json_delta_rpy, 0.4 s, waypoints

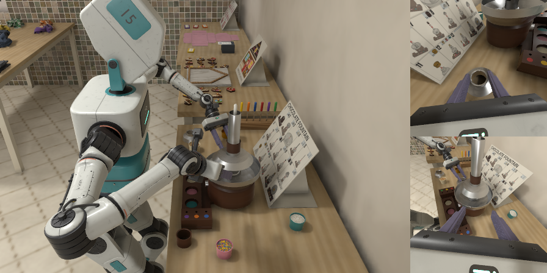R 389 -184 256, 39 66 -64, 86 -50 0, 77. L 469 276 46, 39 -66 -64, -86 -52 0, 53. Base. Camera 336 -1056 910, 1 86 -51, 100 -2 0

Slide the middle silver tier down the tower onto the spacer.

{"left": {"position": {"x": 0.0, "y": 0.0, "z": 13.0}, "grip": 0.34}, "base": {"forward": -0.1, "left": 0.0, "turn_left": 0.0}}
